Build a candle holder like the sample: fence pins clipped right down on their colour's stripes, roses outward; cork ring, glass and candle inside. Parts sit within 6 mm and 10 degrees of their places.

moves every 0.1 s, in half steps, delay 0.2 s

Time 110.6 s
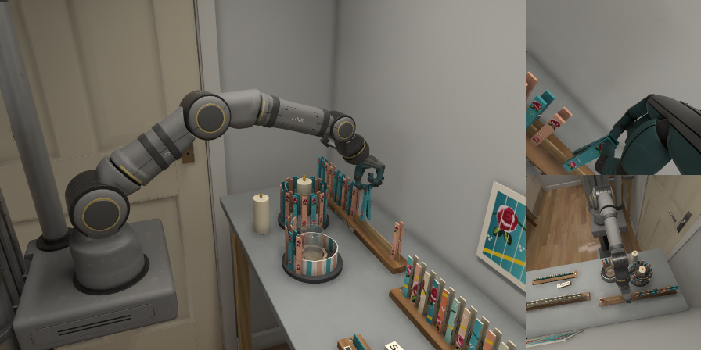C525 R569621492500600500595500531001t515529590i515547592m505538553e474558452

R454468384500444500500
R445476368500436500500
R438484363500432500500
R429494363500430500500
R420504371502428500500
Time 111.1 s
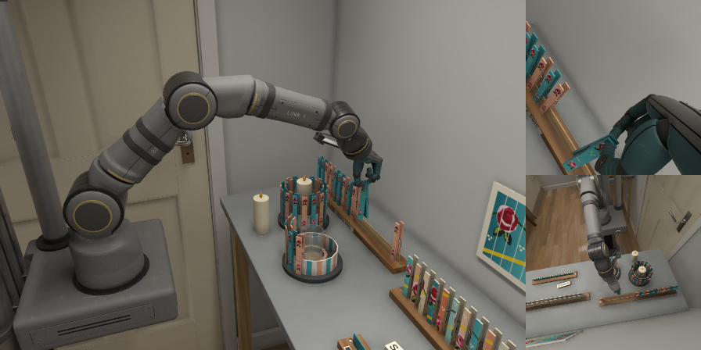C525 R562613475500600500582500557001t515529590i515547592m505538553e470547435

R412514382502428502500
R401524407502432502500
R393532438500438502500
R399534471500452502500
R418530495500468502500
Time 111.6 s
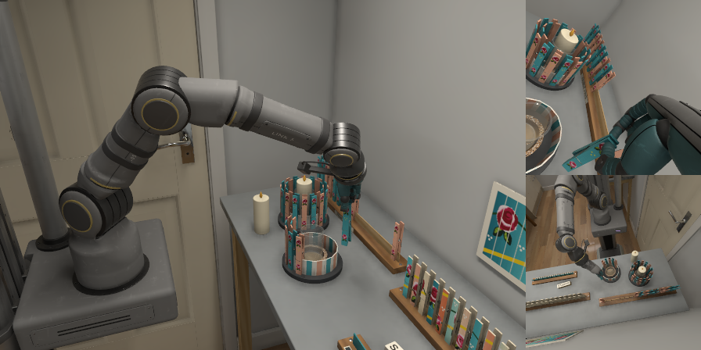C525 R546614450501600500545500589001t515529590i515547592m505538553e463541416

R444520504500482502500
hold
R489504502
hold
hold
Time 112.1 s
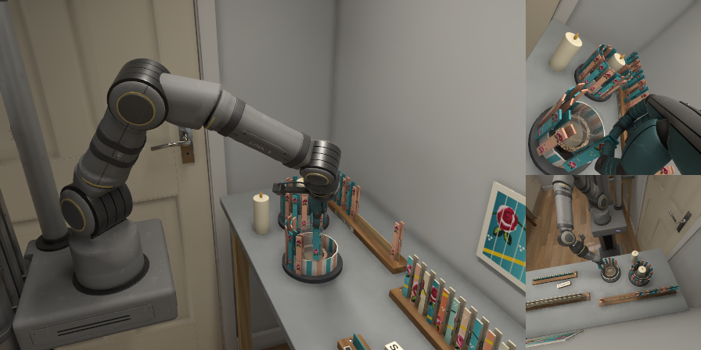C525 R530619447501600500523500597001t515529590i515547592m505538553e457538413

hold
hold
hold
R502500502
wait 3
R494504497502498502500
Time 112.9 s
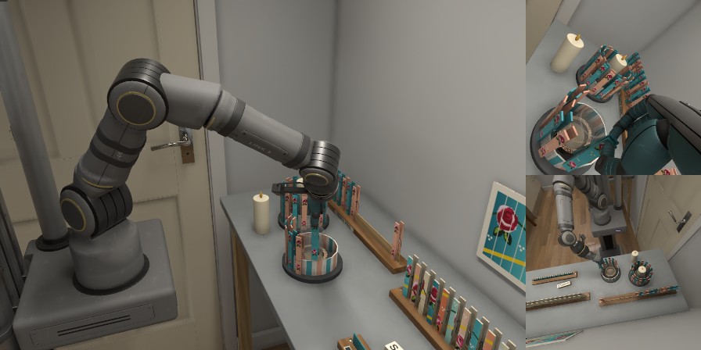C525 R530619448500600500523500597001t515529590i515547592m505538553e457538413

R489510494503496507500
R487520496
R488528498501496506500
R492538501
R496544501
R498544502
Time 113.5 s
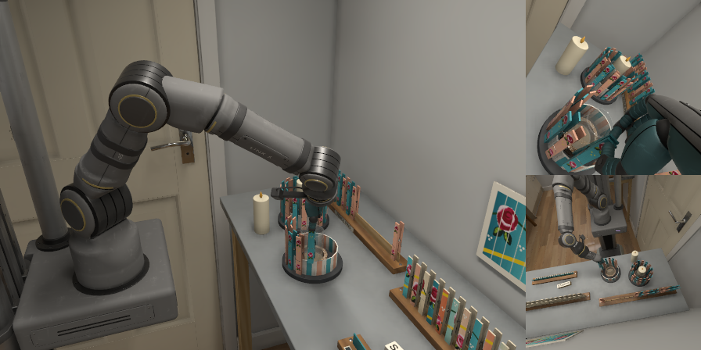C525 R528622447497600501521500598001t515529590i515547592m505538553e458539412

R500540502
R500530502
R500522502
hold
hold
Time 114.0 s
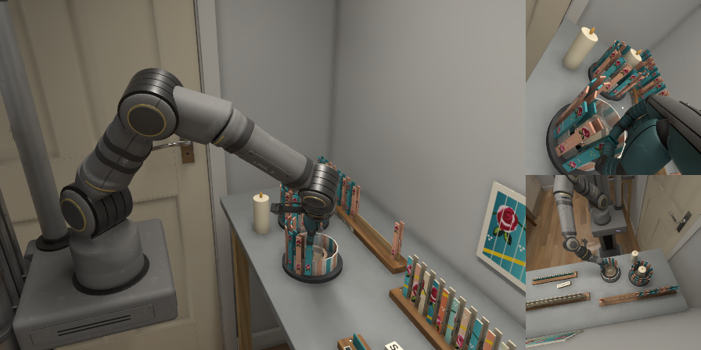C525 R528630447496600501521500598001t515529590i515547592m505538553e462542410

hold
hold
Rt500507496i501494496
Rt500499500i500499500
Ri500501500
Rt500500499i500500499
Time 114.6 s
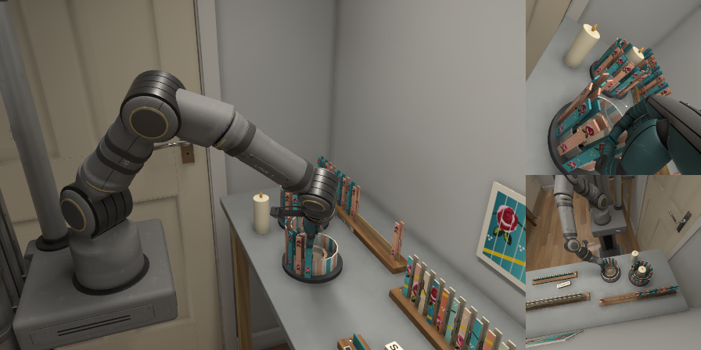C525 R528632448496600501521500598001t515528590i515547592m505538553e462542410

Rt500500499i500500499
R500498498t500499499i500501499
R500484498t500493499i499509499m500499503
R502468500t499490500i499511498m500499506
R505452505500504498500t499494501i499509499m500499506
R512444512500510498500t500499500i500502500m500500505
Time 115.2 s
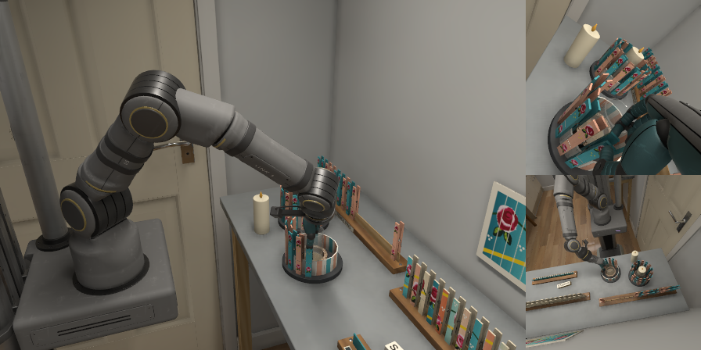C525 R528631447496600501521500598009t515524590i515553592m505537554e462542410

R525442531500522498500t500502500m500500504
R541442552500532500500
R556450581500542500500
R566458604500548498500
R571470623500552498500
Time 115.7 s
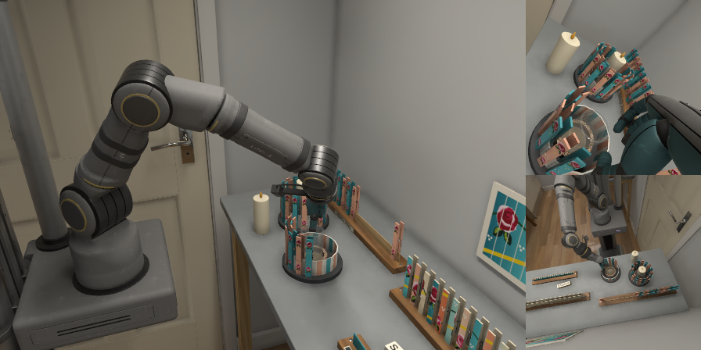C525 R531621451497600501530500595017t514519591i514560591m505536562e458539414

R573480633500552498500
R572490641500552498500
R571496643500552498500
R571502645498554498500
R570508641498554498500
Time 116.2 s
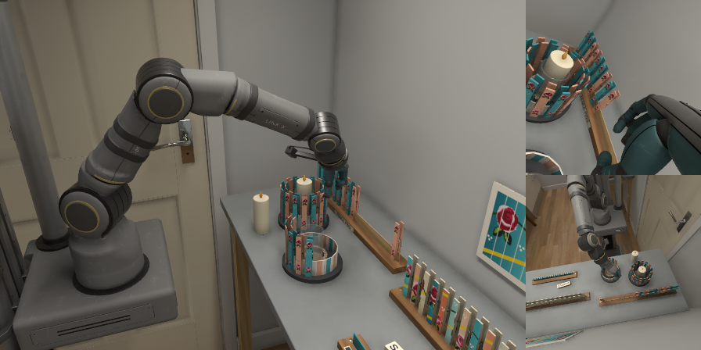C525 R545614475497600501561501579016t514519591i514559591m505536562e464540427

R563518632498556498500
R554530616499554496500
R540544593499550496500
R528554570499544496500
R516556544498532498500
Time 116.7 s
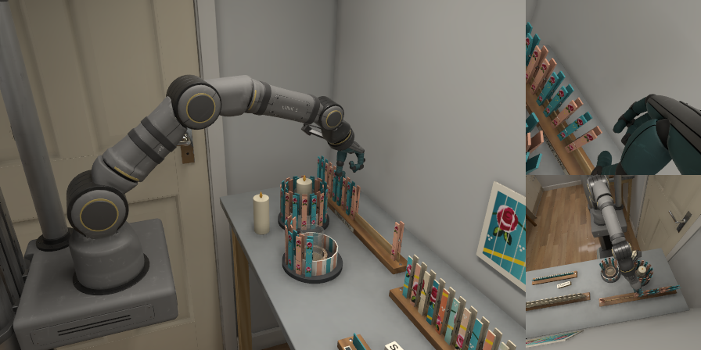C525 R558617503498600501586501551016t514519591i514559591m505536562e471553451

R510554522498518498500t500502500i500498500
R505548507498508498500t500501500
R502542500t500506498i501494498m500500498
R500528498t500501500i500499500m500500501
Rt500505499i501495499m500500499
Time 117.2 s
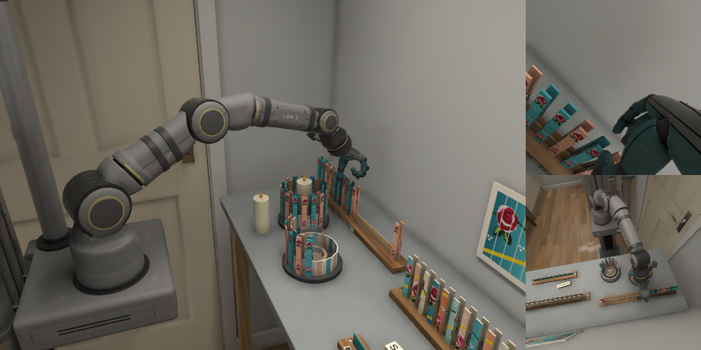C525 R562627513499600501595500531014t514520591i514558591m505536562e472565462

Rt500499501i500501501m500500501
hold
hold
hold
hold
hold
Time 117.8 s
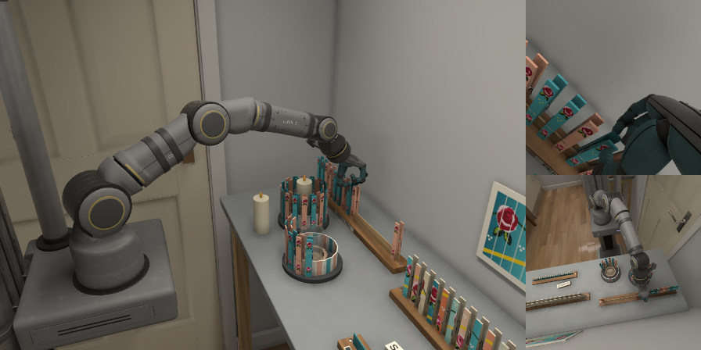C525 R562631513500600500595500531012t514522591i515556591m505536562e472566463

R501498496
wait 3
R498500500t500503500i500498500
R496500499t500505500i500495501
hold
Ri500495500
Rt500502500i500500499
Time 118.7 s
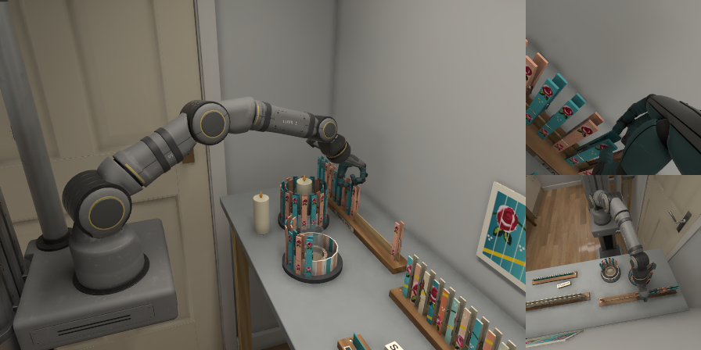C525 R562631512500600500595500531009t514524591i515554592m505536562e472566463

hold
Rt500502500
Rt500502500
Rt500503500
Rt501501499i501497499
Rt501506496i501492496m500500498
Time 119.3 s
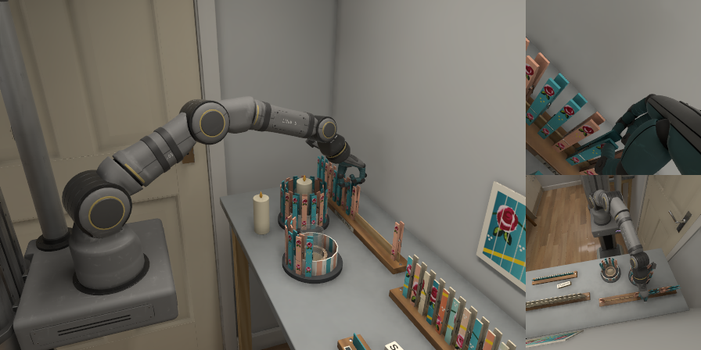C525 R562631512500600500595500531004t514529591i515554592m505536562e472566463

Rt502511493i503487493m500500497
Rt502512493i503487493
Rt501513493i502487493m500500497
hold
Ri500488494m500500497
Rt502513493
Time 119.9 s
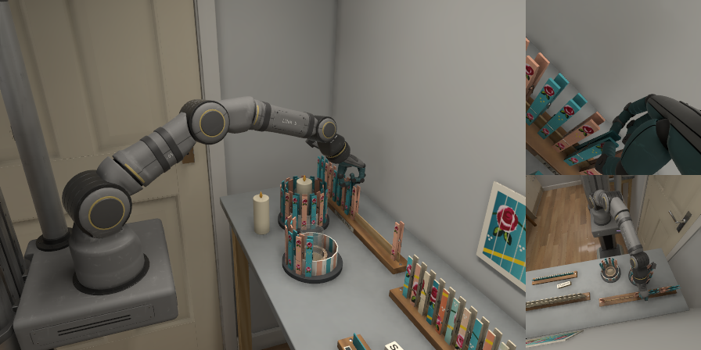C525 R562631512500600500595500531001t515530590i516551591m505537558e472566463

hold
Rt502514493i503487493m500500498
hold
R500490500
R500472500m500501498
